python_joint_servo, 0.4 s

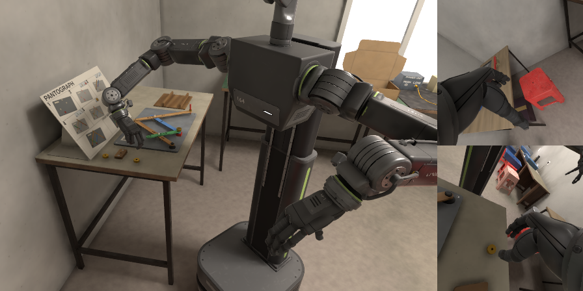R joints 51 81 -80 90 124 -69 -110, 356 -400 87, 0 0 -100, -22 97 0, 35, tips 12 15 105, 20 63 105, 5 63 105, -8 34 55, -18 33 50. L joints 131 104 -124 124 91 -63 -8, 398 371 278, 0 0 -100, -87 50 0, 81, tips 13 10 103, 18 -89 104, 3 -90 105, -11 -90 102, -24 -88 86. Torso joints 750. Base. Camera 765 539 699, -58 -63 -52, -76 65 6
right.servo_j([0.890, 1.410, -1.396, 1.569, 2.158, -1.208, -1.922])
right.gripper.move(0.035)
right.move_thumb(0.012, 0.015, 0.105)
right.move_index(0.020, 0.063, 0.105)
right.move_middle(0.005, 0.063, 0.105)
right.move_ring(-0.008, 0.034, 0.055)
right.move_little(-0.018, 0.033, 0.050)
left.servo_j([2.280, 1.813, -2.156, 2.165, 1.586, -1.107, -0.141])
left.gripper.move(0.081)
left.move_thumb(0.013, 0.010, 0.103)
left.move_index(0.018, -0.089, 0.104)
left.move_middle(0.003, -0.090, 0.105)
left.move_ring(-0.011, -0.090, 0.102)
left.move_little(-0.024, -0.088, 0.086)
torso.move(0.750)
base.move(0.000, 0.000, 0.000)

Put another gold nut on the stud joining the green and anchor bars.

right.servo_j([0.933, 1.387, -1.484, 1.539, 2.175, -1.174, -1.955])
right.move_thumb(0.013, 0.015, 0.105)
right.move_ring(-0.009, 0.033, 0.055)
left.servo_j([2.280, 1.812, -2.157, 2.164, 1.586, -1.106, -0.141])
